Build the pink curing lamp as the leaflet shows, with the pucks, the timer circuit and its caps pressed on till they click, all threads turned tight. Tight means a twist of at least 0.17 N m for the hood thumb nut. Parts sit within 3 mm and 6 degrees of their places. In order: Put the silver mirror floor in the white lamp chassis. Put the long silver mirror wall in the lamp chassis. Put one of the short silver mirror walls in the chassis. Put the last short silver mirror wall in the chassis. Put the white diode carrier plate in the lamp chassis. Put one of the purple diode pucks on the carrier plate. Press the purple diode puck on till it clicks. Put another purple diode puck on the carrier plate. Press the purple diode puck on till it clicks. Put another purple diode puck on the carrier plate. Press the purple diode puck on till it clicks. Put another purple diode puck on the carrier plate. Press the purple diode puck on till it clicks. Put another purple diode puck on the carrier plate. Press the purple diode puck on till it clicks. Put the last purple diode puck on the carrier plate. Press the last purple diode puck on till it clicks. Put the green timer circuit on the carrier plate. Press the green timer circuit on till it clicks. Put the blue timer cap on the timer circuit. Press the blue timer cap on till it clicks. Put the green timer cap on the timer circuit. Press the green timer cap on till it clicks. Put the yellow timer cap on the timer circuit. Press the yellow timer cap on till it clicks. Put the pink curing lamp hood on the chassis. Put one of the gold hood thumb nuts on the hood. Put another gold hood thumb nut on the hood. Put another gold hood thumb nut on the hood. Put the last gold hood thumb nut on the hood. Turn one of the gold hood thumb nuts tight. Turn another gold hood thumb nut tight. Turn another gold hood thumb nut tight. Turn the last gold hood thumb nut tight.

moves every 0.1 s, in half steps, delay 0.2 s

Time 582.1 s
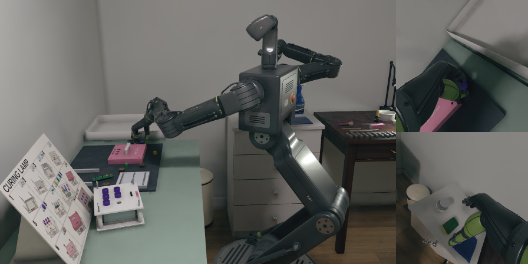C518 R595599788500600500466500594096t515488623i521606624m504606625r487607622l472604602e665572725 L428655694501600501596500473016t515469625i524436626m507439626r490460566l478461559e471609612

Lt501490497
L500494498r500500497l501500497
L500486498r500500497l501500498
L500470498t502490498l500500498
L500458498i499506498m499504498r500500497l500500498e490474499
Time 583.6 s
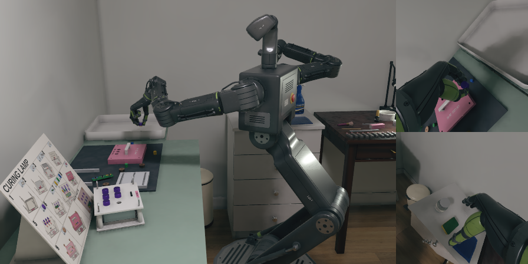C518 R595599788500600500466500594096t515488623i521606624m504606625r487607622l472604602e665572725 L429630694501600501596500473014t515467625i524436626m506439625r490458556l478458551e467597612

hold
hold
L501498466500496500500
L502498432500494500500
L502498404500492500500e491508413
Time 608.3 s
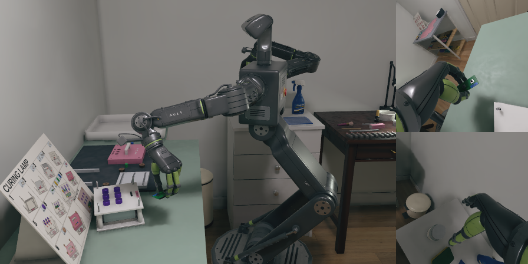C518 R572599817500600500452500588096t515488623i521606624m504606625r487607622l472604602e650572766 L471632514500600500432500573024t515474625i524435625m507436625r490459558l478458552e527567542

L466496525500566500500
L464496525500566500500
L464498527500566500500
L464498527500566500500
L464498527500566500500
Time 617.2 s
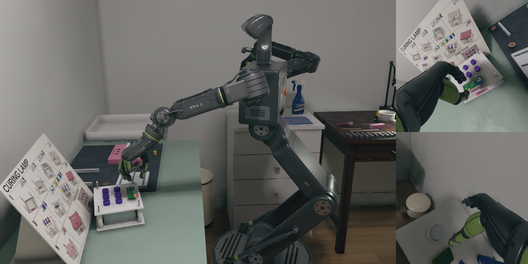C518 R572599818500600500452500588096t515488623i521606624m504606625r487607622l472604602e650572766 L446629535500600501597500526025t515474624i524433625m507433626r490460566l478461560e542557542

L491500531500502500500
L485500563500506500500
L480502591500508500500
L479502609500508500500
L476502620500508500500
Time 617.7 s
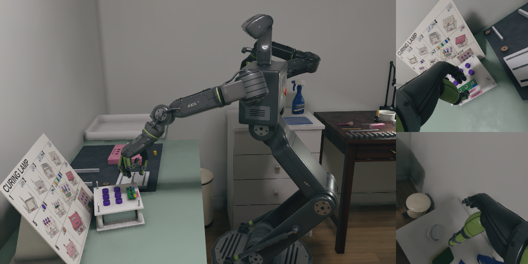C518 R572599817500600500452500588096t515488623i521606624m504606625r487607622l472604602e650572766 L443629547500600501598500522025t515474624i524433625m507433626r490460566l478461560e539557542

L473502622500510500500
L473504624500510500500
L473504626500510500500
L473502626500510500500
L475502624500510500500
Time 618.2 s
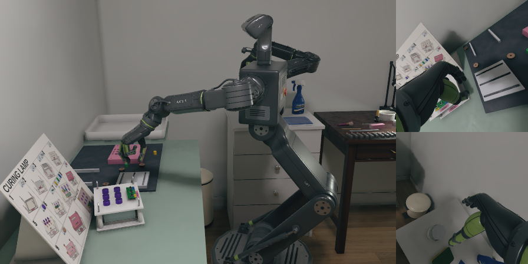C518 R572599818500600500452500588096t515488623i521606624m504606625r487607622l472604602e650572766 L437630580500600501599500514025t515474624i524433625m507433626r490460566l478461560e526568543

L475502624500510500500
L473502624500510500500e411582551
L473504624500510500500
L473502626500510500500
L475504626500510498500
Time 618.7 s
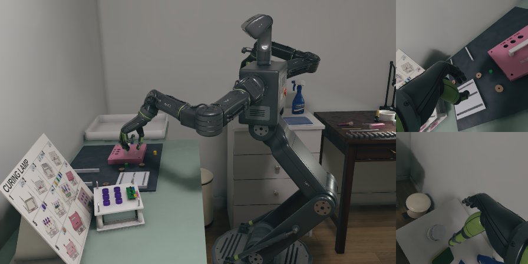C518 R571599818500600500452500588096t515488623i521606624m504606625r487607622l472604602e650572766 L431630614499600500600501504025t515474624i524433625m507433626r490460566l478461560e503591554

L475504624500510500500
L475504624500510500500
L475502624502510500500
L475502624502510500500
L475502624500510500500e455504604
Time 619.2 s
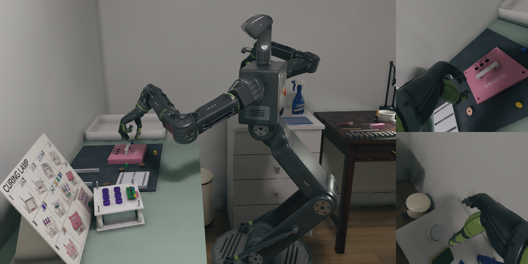C518 R571599818500600500452500588096t515488623i521606624m504606625r487607622l472604602e650572766 L424631649500600501600500495025t515474624i524433625m507433626r490460566l478461560e483603581

L475502624500510502500e461496607
L475502622500510502500
L478508619502510500500
L479514609502510500500
L483536579502508502500
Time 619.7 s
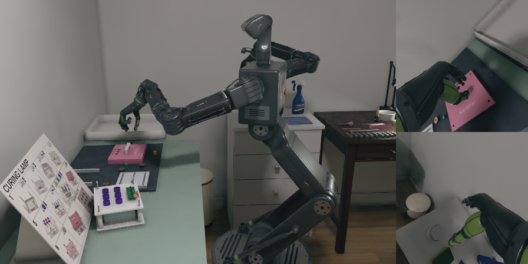C518 R571599818500600500452500588096t515488623i521606624m504606625r487607622l472604602e650572766 L418632684501600500599499485025t515474624i524433625m507433626r490460566l478461560e473603611

L490558547
L496562520
L498548504
L500526498
L500508496500500500500
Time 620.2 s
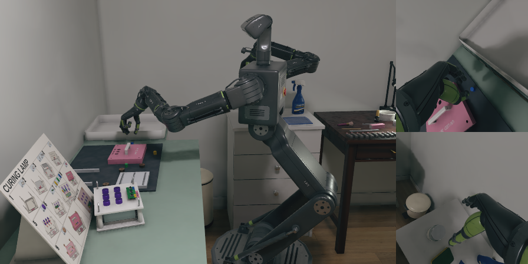C518 R571599818500600500452500588096t515488623i521606624m504606625r487607622l472604602e650572766 L415645697500600501598500482025t515474624i524433625m507433626r490460566l478461560e474607623

hold
hold
L500498498
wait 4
L502498496
L503498494
hold
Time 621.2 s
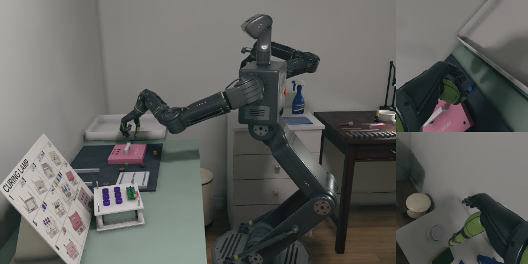C518 R571599818500600500452500588096t515488623i521606624m504606625r487607622l472604602e650572766 L416646697500600501598500482025t515474624i524433625m507433626r490460566l478461560e474608623

hold
hold
L500520500e502502500
L500540500500498500500
L498540498
L498532498500498500500
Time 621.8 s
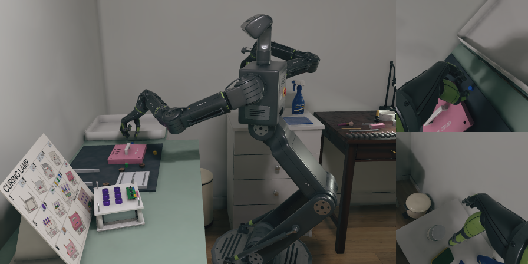C518 R571599818500600500452500588096t515488623i521606624m504606625r487607622l472604602e650572766 L416649697500600501598500482025t515474624i524433625m507433626r490460566l478461560e475609623

L500524498
L502520498
L500510498
hold
L500502498t500498500i500501500m500501500
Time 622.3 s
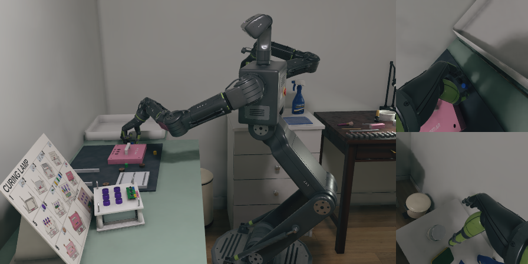C518 R571599818500600500452500588096t515488623i521606624m504606625r487607622l472604602e650572766 L415657697500600500599500484025t515474624i524433625m506433625r490460566l478461560e476612624

Lt500494499i500503500m500504499r500499498l501500498
Lt501492498i500504499r500500497
Lt501492498m500504498r500500497l501499497
L500496498t500495499i499504499m500503499r500500497
L500488498r500500497l501500498
L500470498r500500497l500500498
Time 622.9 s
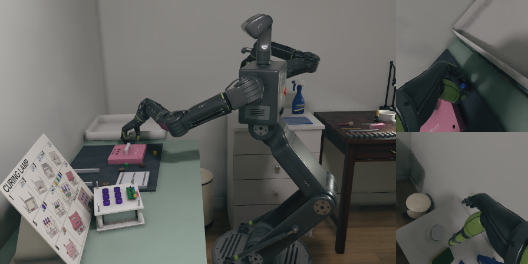C518 R571599818500600500452500588096t515488623i521606624m504606625r487607622l472604602e650572766 L415657697500600501599500484014t516466622i524436625m506438624r490460563l479460557e476612624

L500456498t500499500i500501500m500501500r500500497l500500498
L500442498t500502502i501501501m500502502r500500505l500501504
L500432498t500501502l500501505
L500428498i501502501m500503501
L502432498t500497500i500504500m500505500e488466499
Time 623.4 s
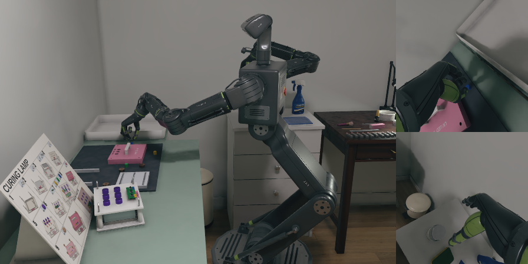C518 R571599818500600500452500588096t515488623i521606624m504606625r487607622l472604602e650572766 L415646697500600501599500484011t515466623i523439625m506440625r490460563l479461557e474607623

L502450498t500496500i500505500m500506500
L500478498t500496500i500505500m500505500
Lt500496500i500505500m500505500
L500498498t500498500m500501500
L498514498t499512500i500488500m500485500
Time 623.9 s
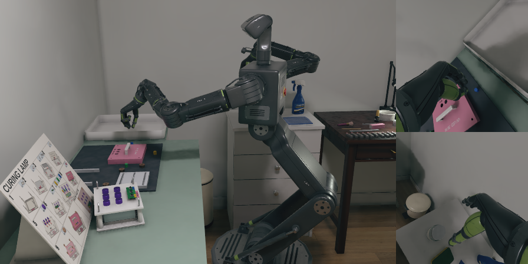C518 R571599818500600500452500588096t515488623i521606624m504606625r487607622l472604602e650572766 L415634697500600500599500484001t515462624i524445626m506447626r490460566l479461559e472602623

L496540498
L496552496t500510500
L496546496
L496530496
L498514498
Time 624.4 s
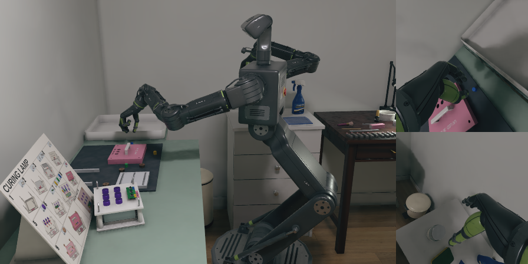C518 R571599818500600500452500588096t515488623i521606624m504606625r487607622l472604602e650572766 L415643696501600500599500483024t515472624i524434626m507434626r490460566l479461559e474606623

hold
hold
L500498498502500500500
hold
hold
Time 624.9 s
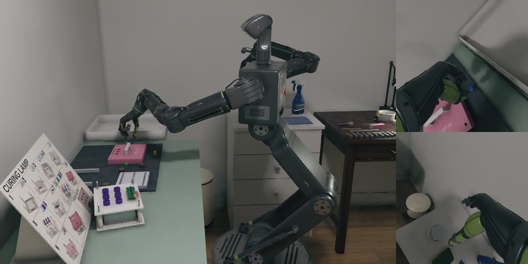C518 R571599818500600500452500588096t515488623i521606624m504606625r487607622l472604602e650572766 L414646696500600501599500483025t515473624i524434626m507433626r490460566l479461559e474607623

L502500498
L504518500
L504538500
L504540500
L502532498
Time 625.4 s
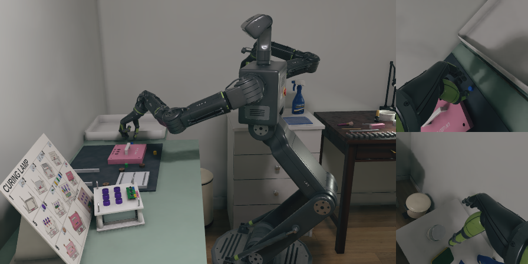C518 R571599818500600500452500588096t515488623i521606624m504606625r487607622l472604602e650572766 L415650697500600501599500483025t515473624i524434626m507433626r490460566l479461559e475609623

L500524498
L500520498
L500512498
hold
hold
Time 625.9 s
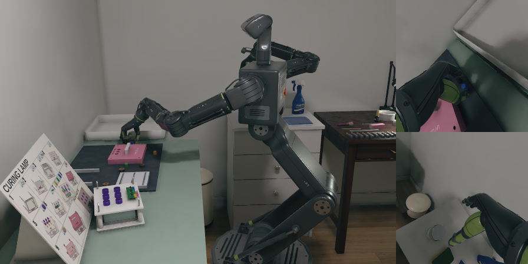C518 R571599818500600500452500588096t515488623i521606624m504606625r487607622l472604602e650572766 L415657697500600501599500484025t515473624i524434626m506433625r490460566l479461559e476612624

Lt500495500i500506500m500505500
hold
Lt500495500i500506500m500506500
Lt500495500i499507500m500506500
L502502498t500496500i499508499m500506500
Lt500496500i499509499m500506500
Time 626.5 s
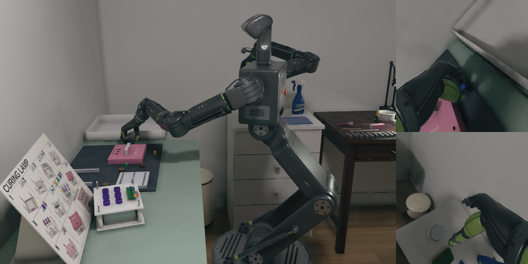C518 R571599818500600500452500588096t515488623i521606624m504606625r487607622l472604602e650572766 L415656697500600501599500484015t515468624i524438626m506439626r490460566l479461559e476612624

Lt500495500i500509499m500506500
Lt500498499i500503499m500501499
Lt500493498i499504498m499502498r500500499l500500499
Lt501490496m499504497r500500497l501500497
Li498505498
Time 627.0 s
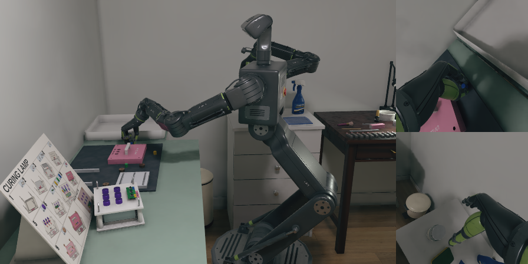C518 R571599818500600500452500588096t515488623i521606624m504606625r487607622l472604602e650572766 L415656697500600501599500484007t515466625i525444626m507444626r490460566l479461559e476612624

L500496498i498506498m500505498r500500497l501499497
L500488496t501492498r500500497l501499497
L500472498
L500456498i499506498r500500497l500500498e490478497
L500440498e486470497
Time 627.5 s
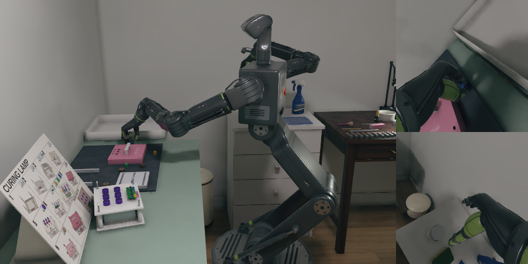C518 R571599818500600500452500588096t515488623i521606624m504606625r487607622l472604602e650572766 L415655697500600501599500484006t515465624i524444626m506445625r490460561l479460555e476611624

L502430498t501490497r500499497l500500498e488470499
L502428498e488468505
L500432498
L500446498r499499499l500499499
L500460498
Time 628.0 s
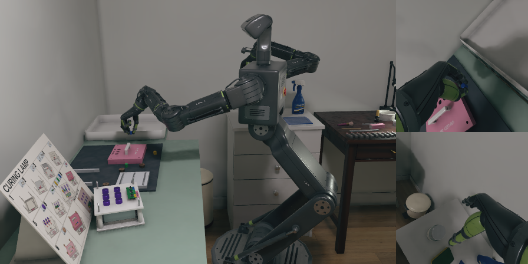C518 R571599818500600500452500588096t515488623i521606624m504606625r487607622l472604602e650572766 L415638697500600501599500484006t515465624i524444626m506445625r491459557l479460552e473603623

L500478500
L502492498t501491497r500499499l500499499
hold
hold
hold
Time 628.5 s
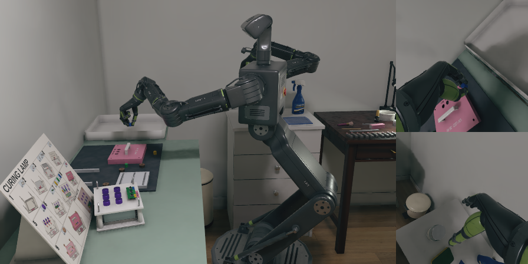C518 R571599818500600500452500588096t515488623i521606624m504606625r487607622l472604602e650572766 L415631697500600501599500483006t515465624i524444626m506445625r490458556l478459551e472601624

hold
L505498470500498500500
L509498439500496500500
L514500409500494500500
L517500393500492500500
L520498383500490500500e519506397
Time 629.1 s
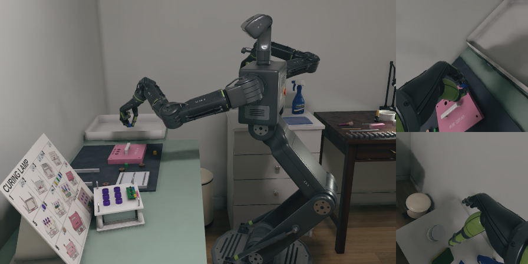C518 R571599818500600500452500588096t515488623i521606624m504606625r487607622l472604602e650572766 L416631688500600501599500485006t515465624i524444626m506445625r490458556l478458551e473603613

L522498379500490500500e525500394
L521498377500490500500e533496394
L521500375500490498500
L521498375500490498500
L521500377500490498500
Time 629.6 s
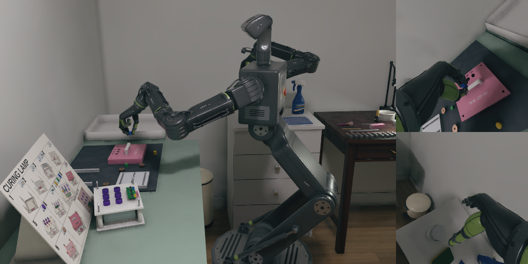C518 R571599818500600500452500588096t515488623i521606624m504606625r487607622l472604602e650572766 L421631656499600501600501495006t515465624i524444626m506445625r490458556l478458551e481603584

L521500377500490500500
L521498377500490500500t502490498m500503499r500499500
L519498377500490498500
L519500377498492498500
L520500379498492500500
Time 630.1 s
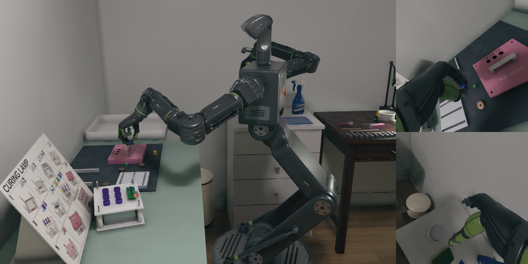C518 R571599818500600500452500588096t515488623i521606624m504606625r487607622l472604602e650572766 L427631622499600502600501504006t515465624i524444626m506445625r490457556l478458551e499595558

L520498379500490500500
L518498379500490500500
L519498377500490500500
L521500377500490500500
L520500379500490500500e561436487
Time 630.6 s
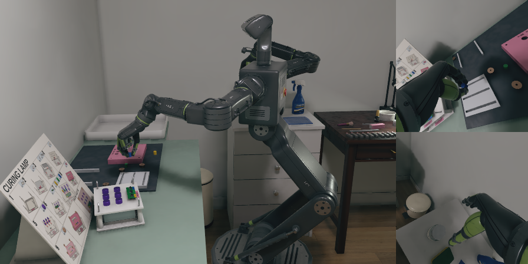C518 R572599818500600500452500588096t515488623i521606624m504606625r487607622l472604602e650572766 L432632588500600501599500513006t515465625i524444626m506444626r490457556l478458551e520574544

L518500379500490500500e549450494
L516498383500490500500
L517500395498490498500
L514502411498492500500
L510506435500494500500
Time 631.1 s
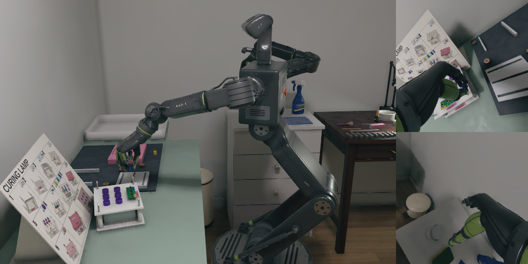C518 R572599818500600500452500588096t515488623i521606624m504606625r487607622l472604602e650572766 L437632555500600501597500522006t515465625i524444626m506444626r490457556l478458551e533560542

L506508458
L502506482
L498502496
hold
hold
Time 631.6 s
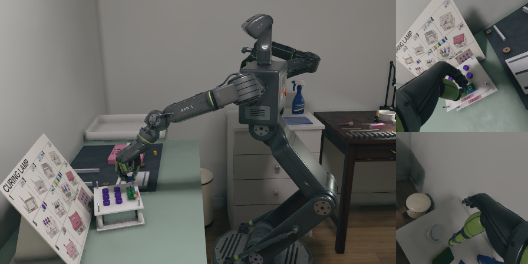C518 R572599817500600500452500588096t515488623i521606624m504606625r487607622l472604602e650572766 L439634542500600501597500526006t515465625i524444626m506444626r490457556l478458551e535559542

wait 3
L498500504
Lt503490497m500504498
L498500504
hold
hold
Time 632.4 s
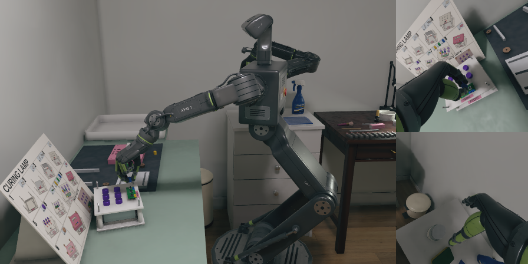C518 R572599818500600500452500588096t515488623i521606624m504606625r487607622l472604602e650572766 L439634542500600501597500526006t516465625i524444626m506444625r490457556l478458551e535559542

L498508502
L498516504
L498516502
L498512502
L498508502t500490497m500503499
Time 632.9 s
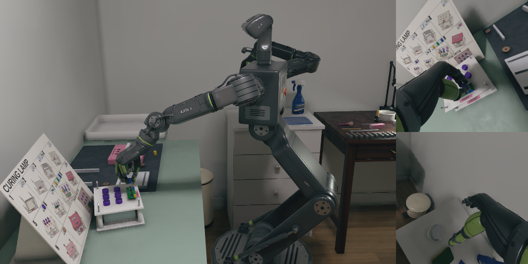C518 R572599818500600500452500588096t515488623i521606624m504606625r487607622l472604602e650572766 L439636543500600501597500526005t517465625i524444626m506445625r490457556l478458551e534560542

hold
hold
hold
hold
L498500498
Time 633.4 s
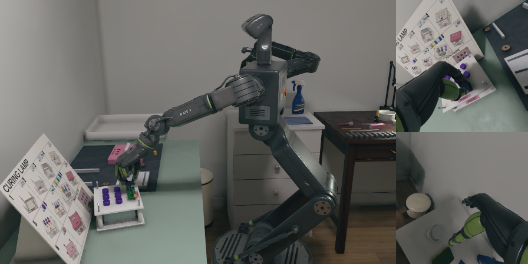C518 R572599818500600500452500588096t515488623i521606624m504606625r487607622l472604602e650572766 L439638543500600501597500526006t515465625i524444626m507444626r490457556l478458551e533560542

L500502496500498500500
hold
hold
L498504502
L498510502
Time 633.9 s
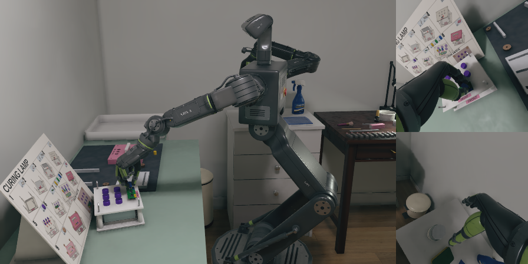C518 R572599818500600500452500588096t515488623i521606624m504606625r487607622l472604602e650572766 L439638542500600501596500527006t515465625i524444626m507444626r490457556l478458551e533560542

hold
L498502500
hold
hold
L498502500t501495498i499503499m500502499
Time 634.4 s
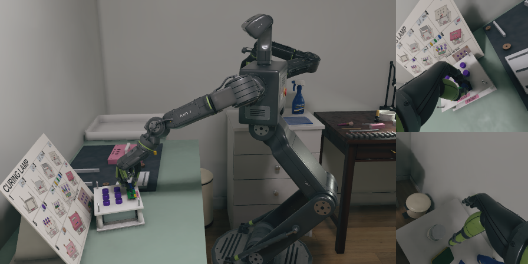C518 R572599818500600500452500588096t515488623i521606624m504606625r487607622l472604602e650572766 L439640542500600501596500527006t515465625i524444626m507444626r490457556l478458551e533561542

Lt499500500i500501500m500501500
Lt500502500i500498500m500498500
Lt500504500i500495500m500495500
Lt500508500i500489500m500489500r500501502l500501501
Li500491500m500491500r500500504l501503503
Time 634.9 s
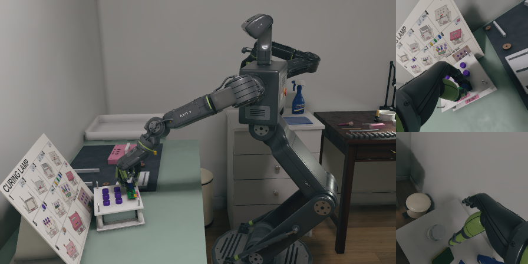C518 R572599818500600500452500588096t515488623i521606624m504606625r487607622l472604602e650572766 L439640542500600501596500527011t515468625i524442626m507442626r490457556l478458551e533561542

Lt500503500i500495500r500501504l501502505
Lm500499500r500502506
Lt500499500i500501500r500502505l500500502
L498498502r500501504l500499503
L498492502l500500504
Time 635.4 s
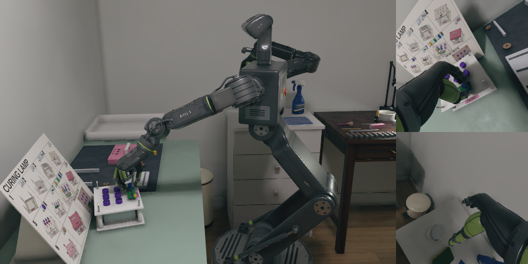C518 R572599818500600500452500588096t515488623i521606624m504606625r487607622l472604602e650572766 L439640542500600501596500527024t515473625i524434626m507434626r490459563l479461556e533561542

L498484502r500500502l500500503
L500478502i500499500m500499500
L502478502500500498500
L504482500503500492500
L508488499503500486500
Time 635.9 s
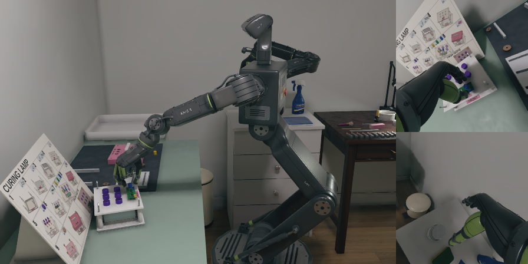C518 R572599818500600500452500588096t515488623i521606624m504606625r487607622l472604602e650572766 L440636542500600501596499527025t515473625i524434626m507433626r490460566l478461559e534560542

L510494499504500480500
L512496499506500478500
L510500499506500482500
L506506501503500488500
L502512500
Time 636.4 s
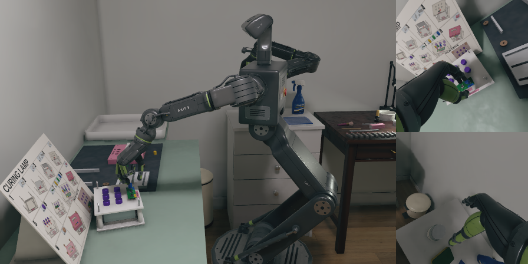C518 R571599818500600500452500588096t515488623i521606624m504606625r487607622l472604602e650572766 L443635542516599506595483526025t515473625i524433626m507433626r490460566l478461559e532561542

L500520502
L502528502500502498500i500499500
L502536502i500497500
L504542500i500495501
L506548501i501492502
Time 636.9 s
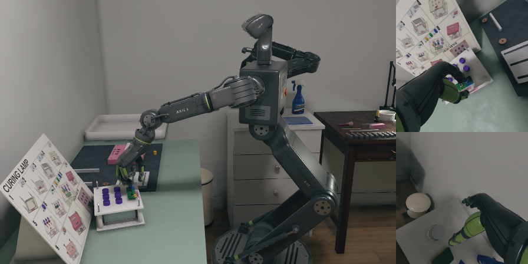C518 R572599818499600500452500588096t515488623i521606624m504606625r487607622l472604602e650572766 L443636542516599506595483526022t515473625i523439623m507433626r490460566l478461559e531562542

L508550501i501490504
Li502487505
L512546501i502484506
Li503482507
Li503480507
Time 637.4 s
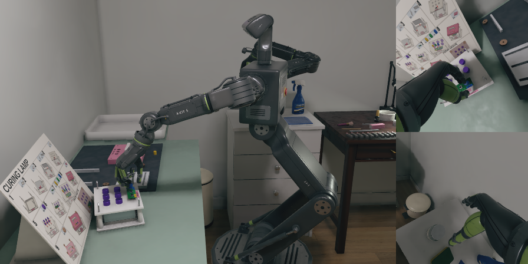C518 R572599818499600500452500588096t515488623i521606624m504606625r487607622l472604602e650572766 L442637542514599506595485526020t515473625i522442621m507433626r490460566l478461559e530563542

L512548501i503477507
L512540501i504476506
L512526501i504475506
L510510501i504475505
L506494501
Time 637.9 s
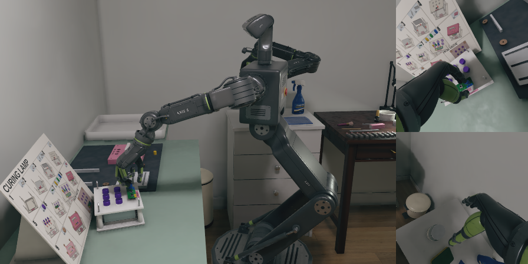C518 R572599818499600500452500588096t515488623i521606624m504606625r487607622l472604602e650572766 L443636542515599506595484526022t515473625i523439624m507433626r490460566l478461559e531563542

L500490500500500498500t500499500i503481503m500502500
L492496501498498504500i502488501
L488498503495498512500i498511499
L488500505494500518500i497517498
L486502505494500520500i498514497
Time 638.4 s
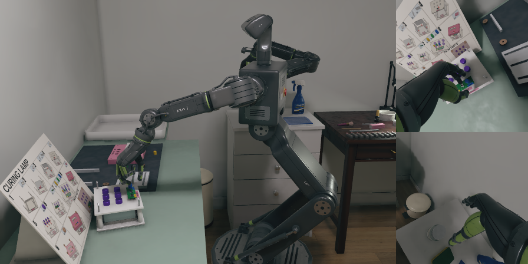C518 R571599817500600500452500588096t515488623i521606624m504606625r487607622l472604602e650572766 L442635542513599505595486526030t515472625i526420628m507435626r490460566l478461559e532561542

L485504507494500518500i499507498
L488508505497500512500
L494516503497500506500
L496520502
L498518502
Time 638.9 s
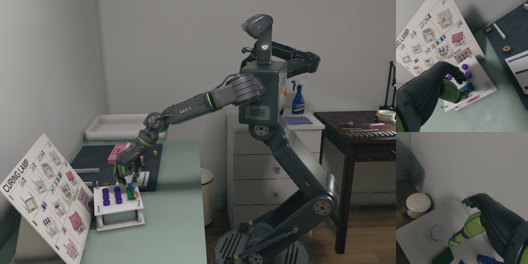C518 R572599818500600500452500588096t515488623i521606624m504606625r487607622l472604602e650572766 L439637542500600501596500527022t515472625i524435625m507435626r490460566l478461559e533560542

L500514502
hold
L498500502
hold
Lt500494499i500505500m500506499
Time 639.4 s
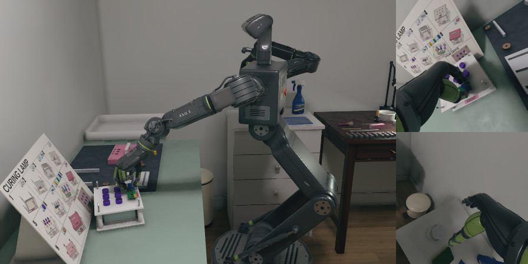C518 R572599818500600500452500588096t515488623i521606624m504606625r487607622l472604602e650572766 L439640542500600501596500527022t515472625i524435625m507435626r490460566l478461559e532561542

hold
Lt500494500i500505500m500506500
Lt500501500i500505500m500505500
Li500505500m500505500
Li500505500m500505500
Li500505500m499500500
